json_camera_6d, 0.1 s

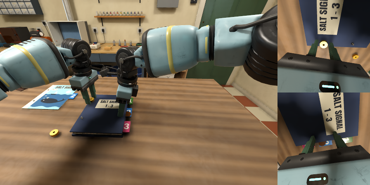R -69 62 459, -22 80 56, 1 -57 82, 59. L -214 26 500, -1 83 56, -22 55 -81, 35. Base. Head -7 34. Camera 350, 0 -83 -56
{"right": {"position": [-0.069, 0.062, 0.459], "rotation": [-0.976, -0.186, -0.114, 0.012, -0.569, 0.822], "gripper": 0.059}, "left": {"position": [-0.214, 0.026, 0.500], "rotation": [0.976, 0.128, -0.178, -0.219, 0.548, -0.807], "gripper": 0.035}, "base": [0.000, 0.000, 0.000], "head": [-0.129, 0.595]}

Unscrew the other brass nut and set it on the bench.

{"right": {"position": [-0.069, 0.065, 0.461], "rotation": [-0.977, -0.181, -0.116, 0.009, -0.571, 0.821], "gripper": 0.060}, "left": {"position": [-0.214, 0.026, 0.501], "rotation": [0.976, 0.128, -0.177, -0.218, 0.548, -0.807], "gripper": 0.012}, "base": [0.000, 0.000, 0.000], "head": [-0.129, 0.595]}
